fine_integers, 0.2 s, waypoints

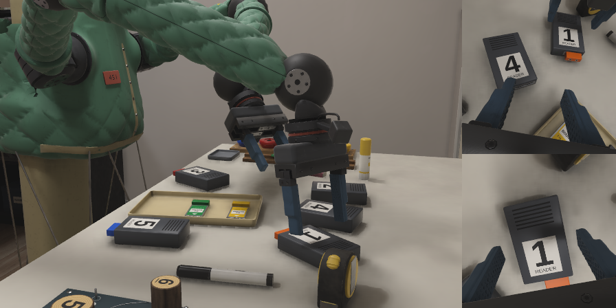R 947 -671 59, 17 -11 -98, -53 -85 0, 84. L 830 -511 103, 59 -47 -66, -63 -78 0, 54. Camera 1099 -1408 336, -36 90 -23, 93 37 0
94664,-67123,5929,29459,-8506,3049,8435,83018,-51075,10306,24823,-8708,11282,5384

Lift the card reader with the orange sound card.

95188,-67338,2529,29459,-8509,3046,8435,82970,-51012,10315,24818,-8718,11280,5384
